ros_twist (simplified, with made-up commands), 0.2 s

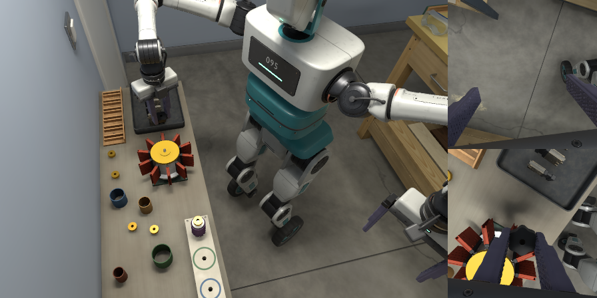R 435 -182 1014, 0 0 -100, -100 3 0, 36. L 275 549 1127, 0 0 -100, 0 -100 0, 128. Base. Camera 739 494 1812, -39 -45 -80, -79 62 4

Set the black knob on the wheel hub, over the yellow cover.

right_twist: {linear: {x: 0.041, y: 0.077, z: 0.025}, angular: {x: -0.01, y: 0.00, z: 1.79}}
right_gripper: {position: 0.026}
left_twist: {linear: {x: 0.000, y: 0.000, z: 0.000}, angular: {x: 0.00, y: 0.00, z: 0.00}}
left_gripper: {position: 0.128}
cmd_vel: {linear: {x: 0.000, y: 0.000}, angular: {z: 0.00}}
